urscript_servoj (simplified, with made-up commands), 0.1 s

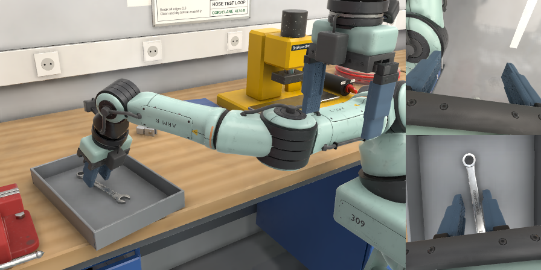R joints -15 87 -116 67 -100 -70 18, 529 -456 35, 15 -45 -88, -95 -31 0, 29. L joints -43 18 5 87 -18 87 50, 295 -36 272, 0 0 -100, 0 100 0, 94. Torso joints 334. Camera 712 291 470, -47 -78 -42, -86 52 0
right: servoj([-0.2595, 1.5179, -2.0244, 1.1722, -1.7389, -1.2152, 0.3218])
right: rq_move(175)
left: servoj([-0.7557, 0.3177, 0.0842, 1.5192, -0.3210, 1.5202, 0.8754])
left: rq_move(0)
set_torso([0.334])

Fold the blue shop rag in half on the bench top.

right: servoj([-0.2575, 1.4665, -2.1005, 1.1504, -1.7439, -1.3016, 0.3016])
right: rq_move(66)
left: servoj([-0.7555, 0.3179, 0.0842, 1.5212, -0.3205, 1.5187, 0.8759])
